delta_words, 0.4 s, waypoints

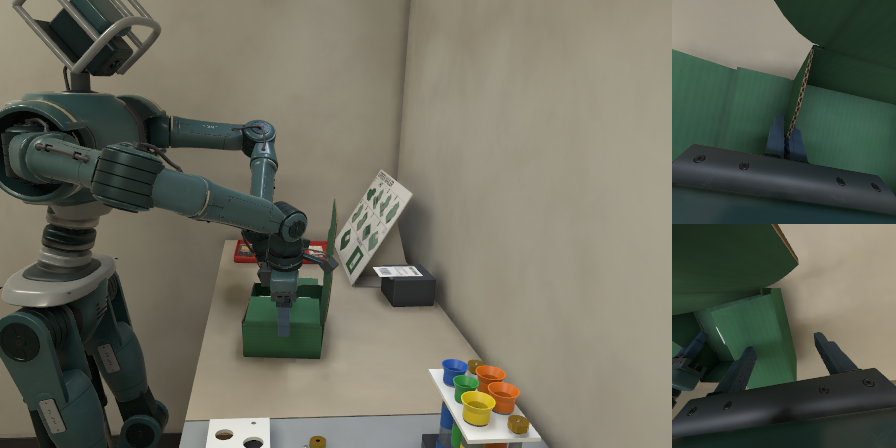R -77 454 1046, 0 97 25, 2 25 -97, 81. L -77 535 1293, 42 91 0, 1 0 -100, 3. Base. Camera 1403, 1 24 97, 100 -5 0

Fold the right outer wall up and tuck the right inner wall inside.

R down 21 away 36 tipnear 2 tipright 2 close 26 L left 1 down 9 away 3 tipleft 1 close 3 B500500500
